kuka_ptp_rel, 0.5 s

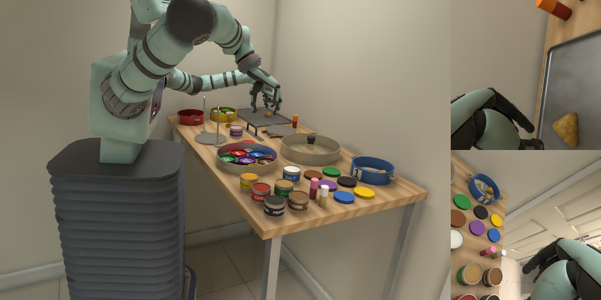R joints 137 69 -101 127 121 -107 126, 442 -179 252, -6 -20 -98, 96 -26 0, 28, tips 12 11 105, 12 67 105, 6 36 62. L joints 29 66 -1 80 64 -76 13, 560 594 61, 2 44 -90, -100 3 0, 4, tips 13 -27 105, 13 -51 105, 6 -37 63. Torso joints 206. Base. Camera 328 -1076 503, 1 92 -38, 100 0 3

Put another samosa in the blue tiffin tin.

R: GRIP(28.9)
L: PTP_REL {A1 -0.02, A2 -0.64, A3 -0.09, A4 0.38, A5 -0.49, A6 -1.73, A7 4.24}
L: GRIP(29.0)
L: SET_thumb({thumb_x 0.0, thumb_y 18.1, thumb_z 0.1})
L: SET_index({index_x 0.3, index_y -18.7, index_z -0.5})
